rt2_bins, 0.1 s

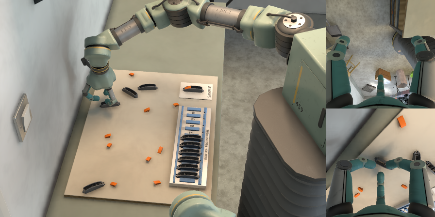R 528 -531 867, -1 -9 -100, -99 12 0, 26, tips 0 -21 132, 18 11 133, -18 11 132. L 522 292 1106, 0 0 -100, 0 -100 0, 142, tips 0 82 147, 71 -41 147, -71 -41 147. Base. Camera 722 750 2113, -21 -67 -71, -95 31 -1

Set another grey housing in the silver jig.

0 128 128 124 128 128 128 208 128 128 128 128 128 128 128 128 128 128 128 128 128 128 128 0 128 128 128 128 128 128 128 128 128 128 128 128
